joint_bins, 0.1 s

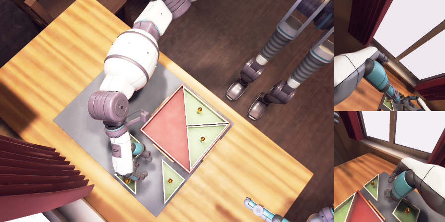R joints 61 34 -33 79 75 -66 5, 820 -175 109, -19 46 -87, 92 38 0, 14, tips 22 34 153, 23 83 155, 9 55 93. L joints 67 50 -47 114 -138 54 -61, 785 125 314, 37 -83 -42, -82 -50 26, 119, tips 21 14 152, 30 -130 154, 6 -130 154. Torso joints 516. Camera 809 -103 977, -19 -15 -97, -64 77 1

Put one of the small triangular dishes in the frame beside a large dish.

135 122 128 110 131 127 116 31 128 128 128 128 128 128 128 128 128 128 128 128 128 128 128 128 255 128 128 128 128 128 128 128 128 128 128
